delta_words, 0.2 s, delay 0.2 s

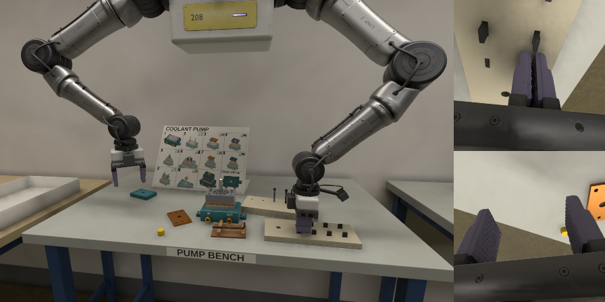R -321 250 744, 0 100 0, 89 0 46, 72. L 210 344 602, 0 100 0, -17 0 -99, 3. Base. Camera 1240, 0 21 98, 100 1 0

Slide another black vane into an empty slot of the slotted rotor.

R right 0 L left 2 up 24 away 1 cw 1 close 3 B500500500
